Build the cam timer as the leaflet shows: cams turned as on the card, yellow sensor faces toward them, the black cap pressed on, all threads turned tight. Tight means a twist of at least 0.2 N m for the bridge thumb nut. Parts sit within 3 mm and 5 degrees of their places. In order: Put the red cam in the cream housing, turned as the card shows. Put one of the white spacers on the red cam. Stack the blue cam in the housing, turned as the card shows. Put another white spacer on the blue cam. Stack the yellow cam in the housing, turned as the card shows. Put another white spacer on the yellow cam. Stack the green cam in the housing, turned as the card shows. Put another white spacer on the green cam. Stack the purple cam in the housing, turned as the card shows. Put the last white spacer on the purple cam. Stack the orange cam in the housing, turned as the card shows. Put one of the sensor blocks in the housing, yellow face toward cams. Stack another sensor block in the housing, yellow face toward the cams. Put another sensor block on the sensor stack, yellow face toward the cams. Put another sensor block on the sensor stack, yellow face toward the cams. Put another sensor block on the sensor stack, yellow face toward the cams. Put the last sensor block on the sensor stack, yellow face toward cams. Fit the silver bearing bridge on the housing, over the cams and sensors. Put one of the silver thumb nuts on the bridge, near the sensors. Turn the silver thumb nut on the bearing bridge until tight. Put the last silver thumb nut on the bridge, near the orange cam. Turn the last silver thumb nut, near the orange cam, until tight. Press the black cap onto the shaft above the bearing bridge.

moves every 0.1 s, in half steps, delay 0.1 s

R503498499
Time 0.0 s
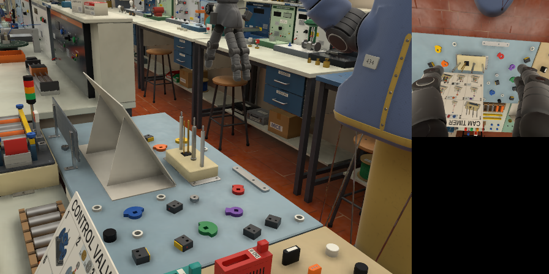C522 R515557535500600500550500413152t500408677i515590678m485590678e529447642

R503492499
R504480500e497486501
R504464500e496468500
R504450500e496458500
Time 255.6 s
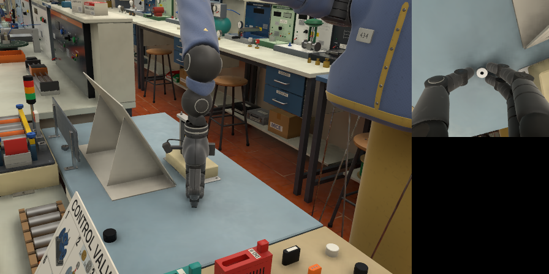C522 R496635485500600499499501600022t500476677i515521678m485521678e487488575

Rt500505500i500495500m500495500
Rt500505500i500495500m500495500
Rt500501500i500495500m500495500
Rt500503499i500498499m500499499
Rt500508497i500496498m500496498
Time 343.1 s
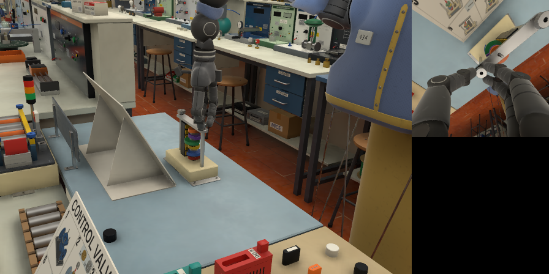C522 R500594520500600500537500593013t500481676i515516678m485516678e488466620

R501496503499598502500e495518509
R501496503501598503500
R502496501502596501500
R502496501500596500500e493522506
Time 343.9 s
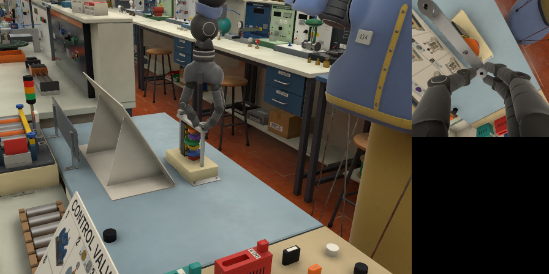C522 R500594521500600500596500471013t500481676i515516678m485516678e486474623

R504496501500594500500
R506496502502594501500
R506496502502592501500e495514507
R506496500500592500500
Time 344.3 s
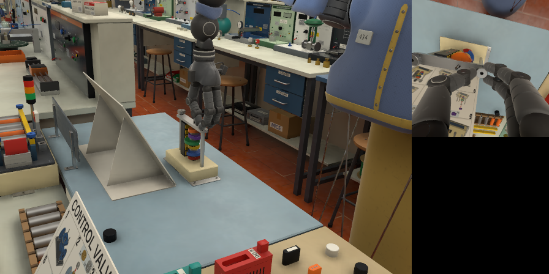C522 R500594522500600500554500416013t500481676i515516678m485517678e485477624

R506496500502594501500
R506496500502594501500e496516500
R504496500502592501500
R504496500500592500500e497512507
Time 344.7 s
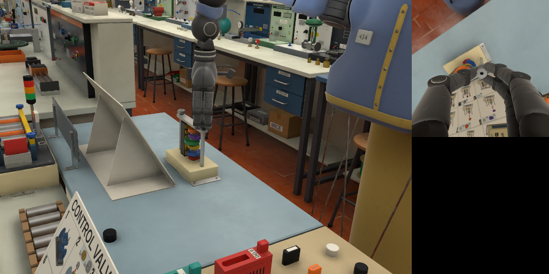C522 R500594522500600500486500401013t500481676i515517678m485517678e484480624

R504496500500594500500
R504496500502594501500
R504496500502568501500e497510501
R504496500500530500500
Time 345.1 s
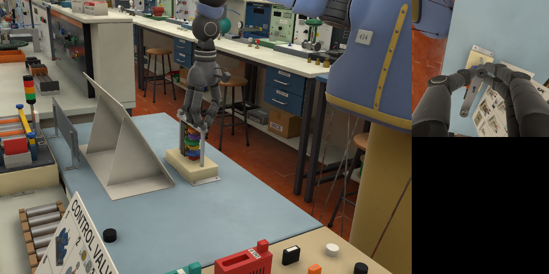C522 R501594522500600500425500434013t500481676i515517678m485517678e483483624

R504496500500508500500
hold
Rt500510497
R504496500500498500500t500505499i500495499m500496499
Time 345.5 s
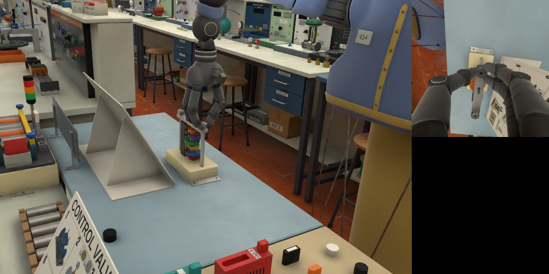C522 R501594521500600500416500445013t500481676i515517678m485517678e483483624

R504496500500496500500t500499500i500501500m500501500e503488497
R502494501t500498500i500502500m500502500e507474498
R502494501500496500500t500497500i500503500m500503500e507474498
R503494499500476500500t500496500i500503500m500504500e504482500
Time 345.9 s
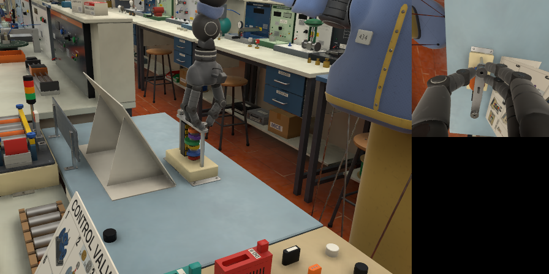C522 R501594522500600500417500444017t500479676i515519679m485518678e484480624

R503494499500444500500t500495500i500506500m500506500
R502496501500420500500t500497500i500505499e504490501
R502498501500410500500t500498500
R501498498500406500500t500499500i500501500e503490499
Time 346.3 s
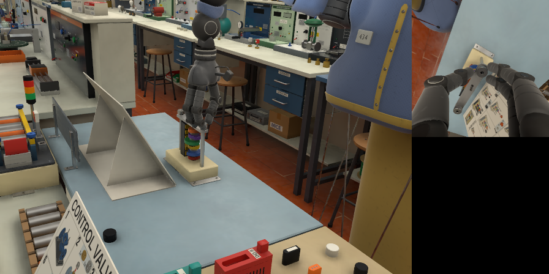C522 R501593522500600500443500418026t500475676i515524678m485523678e485476623

R501496498500406500500
R500496500500406500500e504486501
R500498500498406499500
R501496498498408499500e505488498
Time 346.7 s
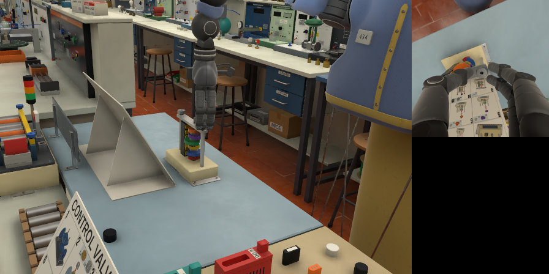C522 R500593522500600500519500402028t500474676i515525678m485525678e486473623

R503498499500408500500
R503496497500406500500e505486493
R501496496500406500500
R501496498500408500500e505484498
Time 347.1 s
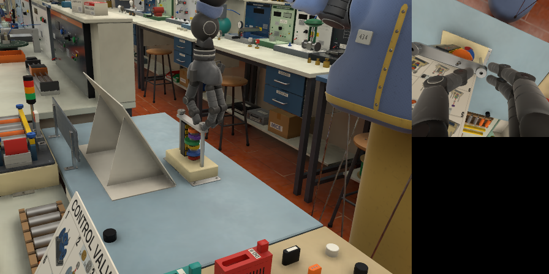C522 R500593521500600500578500438028t500474676i515525678m485525678e487469622

R503498499500410500500
R503498497498412499500e499506504
R503498497498410499500
R503498499499406502500
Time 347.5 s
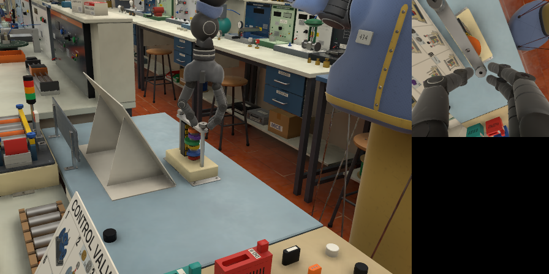C522 R500593521501600500600499493028t500474676i515525678m485525678e488467621

R503496499499404502500e505484493
R503496497500402500500
R503496497500402500500e506484496
R504498500500402500500
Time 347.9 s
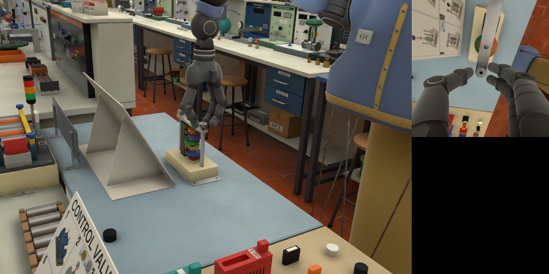C522 R500593521500600500574500568028t500474676i515525678m485525678e489464619

R504496500498404499500e508484497
R505498498498404499500
R505498498500402500500
R504496500500402500500e508484490
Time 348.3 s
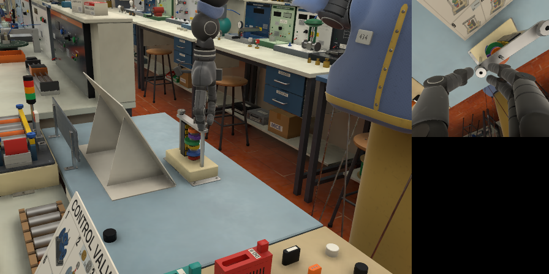C522 R500593521500600500509500600028t500474676i515525678m485525678e491460618

R504496500500402500500
R504496500498402499500e508484495
R504498501498402499500
R504496501500404500500e508482495
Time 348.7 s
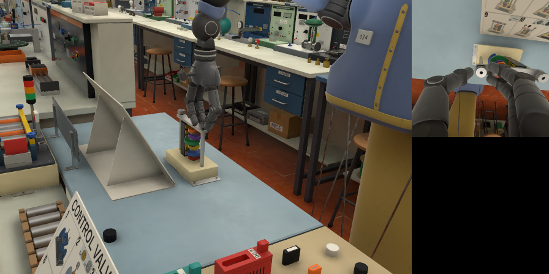C522 R501593521500600500439500579028t500474676i515525678m485525678e493456616

R504498501500404500500
R504496500500402500500e509482493
R504498501500406500500
R504500501500426500500e497504503
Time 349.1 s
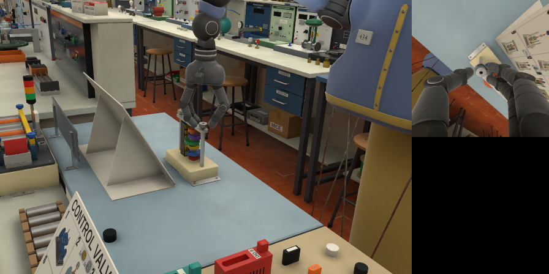C522 R501593521500600500402500518028t500474676i515525678m485525678e495451614

R504500501500450500500
R502500501500474500500
hold
hold
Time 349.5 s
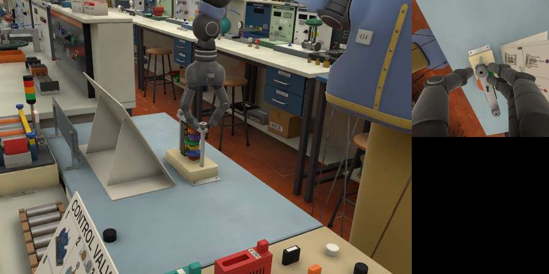C522 R501594521500600500401500486028t500474676i515525678m485525678e495451614

Ri500499500m500499500
R503498499500502500500t500505500i500494500m500495500
hold
R503498499500502500500i500494500m500495500
R504496500500504500500t500504500i500494500m500495500
